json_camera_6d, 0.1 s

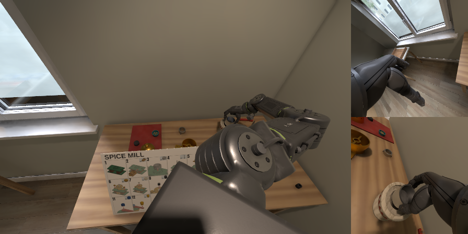R 331 18 821, 0 70 71, -75 -47 46, 47, tips 13 10 104, 20 70 105, 6 69 105, -9 36 47, -18 35 43. L -469 180 98, 0 70 71, 85 37 -37, 81, tips 13 10 103, 18 -89 104, 3 -90 105, -11 -90 102, -24 -88 86. Base. Head -59 46. Camera 1584, 0 -70 -71
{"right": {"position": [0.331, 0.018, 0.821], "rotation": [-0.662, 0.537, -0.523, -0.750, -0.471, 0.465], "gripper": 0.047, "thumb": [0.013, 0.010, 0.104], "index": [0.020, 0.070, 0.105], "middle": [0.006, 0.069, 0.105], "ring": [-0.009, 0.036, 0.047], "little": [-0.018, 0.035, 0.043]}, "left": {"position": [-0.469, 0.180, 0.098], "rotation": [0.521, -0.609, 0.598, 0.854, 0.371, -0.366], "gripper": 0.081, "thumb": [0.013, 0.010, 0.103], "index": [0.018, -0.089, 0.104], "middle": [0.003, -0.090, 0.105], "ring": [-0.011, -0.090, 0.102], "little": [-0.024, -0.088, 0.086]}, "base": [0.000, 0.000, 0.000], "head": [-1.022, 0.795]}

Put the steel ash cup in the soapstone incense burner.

{"right": {"position": [0.331, 0.024, 0.824], "rotation": [-0.662, 0.536, -0.524, -0.750, -0.471, 0.465], "gripper": 0.032, "thumb": [0.015, 0.032, 0.100], "index": [0.019, 0.059, 0.105], "middle": [0.005, 0.058, 0.103], "ring": [-0.009, 0.036, 0.047], "little": [-0.018, 0.035, 0.043]}, "left": {"position": [-0.469, 0.180, 0.098], "rotation": [0.521, -0.610, 0.597, 0.854, 0.372, -0.365], "gripper": 0.081, "thumb": [0.013, 0.010, 0.103], "index": [0.018, -0.089, 0.104], "middle": [0.003, -0.090, 0.105], "ring": [-0.011, -0.090, 0.102], "little": [-0.024, -0.088, 0.086]}, "base": [0.000, 0.000, 0.000], "head": [-1.022, 0.795]}
